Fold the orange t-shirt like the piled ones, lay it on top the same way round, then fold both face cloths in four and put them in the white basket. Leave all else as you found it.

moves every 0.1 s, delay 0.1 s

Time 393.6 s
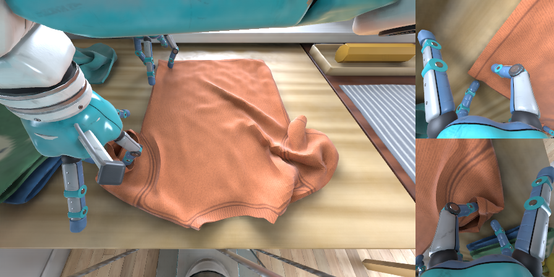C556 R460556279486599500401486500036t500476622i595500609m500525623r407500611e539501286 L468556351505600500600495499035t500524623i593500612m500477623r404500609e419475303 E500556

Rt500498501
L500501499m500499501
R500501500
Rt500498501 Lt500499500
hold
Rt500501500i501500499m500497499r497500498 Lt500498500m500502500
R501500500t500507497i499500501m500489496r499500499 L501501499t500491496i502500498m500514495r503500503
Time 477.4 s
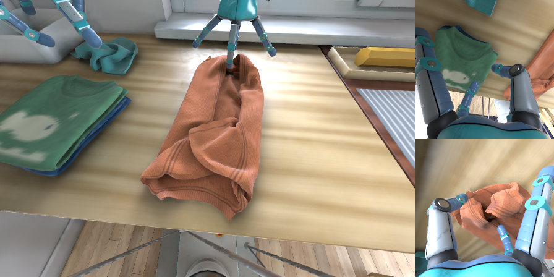C556 R517549348500600497477497403080t500453624i596500609m500547624r404500608e568486300 L445524317500600500558500581036t500525623i596500609m500476623r407500611e381455287 E500556

R499508496t500501500m500499500
R499508496t500504499m500494499r500500501
R499507496t500500499m500499500
R499507496t500502500m500496500
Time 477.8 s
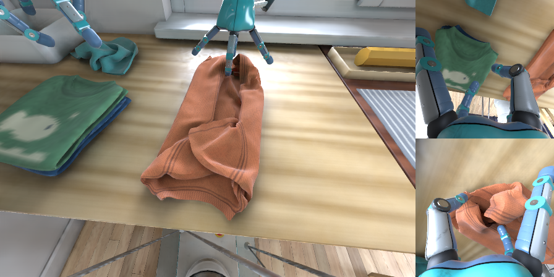C556 R516553347500600497477497403076t500455623i596500609m500544623r403500608e568488299 L445524317500600500558500581036t500525623i596500609m500476623r407500611e381455287 E500556

R499506497t500513498i498500501m500483497r502500502
R500504497t500504500i500500499m500497500r499500499
R500502498t500511498i499500500m500485497r500500499
R500501498t500518496i499500501m500476493r502500502
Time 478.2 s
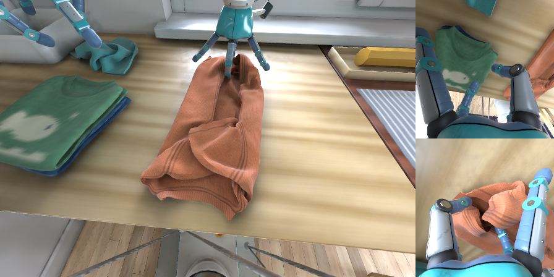C556 R516556346500600497477497403061t500461622i593500612m500536622r405500610e568490298 L445524317500600500558500581036t500525623i596500609m500476623r407500611e381455287 E500556

Rt500515497i497500503m500479494r505500504
Rt500508499i496500503m500490498r506500504
Rt500502501i495500503m500500502r506500504
Rt500499502i496500503m500504504r506500504
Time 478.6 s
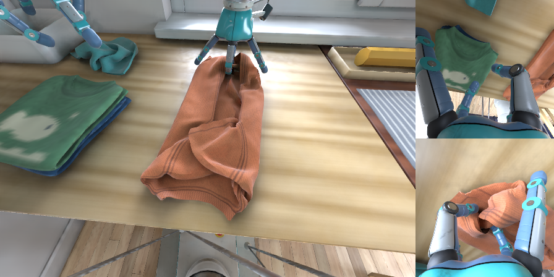C556 R516557346500600497477497403026t500477620i589500615m500516618r412500615e568490298 L445524317500600500558500581036t500525623i596500609m500476623r407500611e381455287 E500556

Ri497500502m500504503r505500503
Rm500503502r503500502
Rt500500501i502500498r500500499
Rt500500501m500502501r497500498
Rr495500497
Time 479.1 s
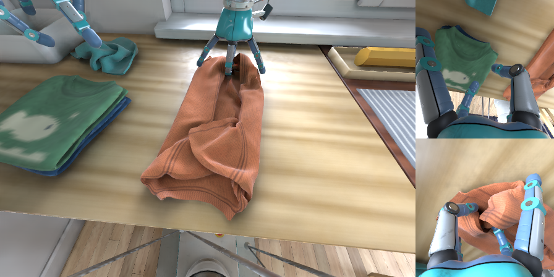C556 R516557346500600497477497403031t500476622i585500617m500521621r417500618e568490298 L445524317500600500558500581036t500525623i596500609m500476623r407500611e381455287 E500556

Ri503500498r494500496
Ri504500497m500501501r495500497
R500500499i504500497r496500497
R500501499r497500498
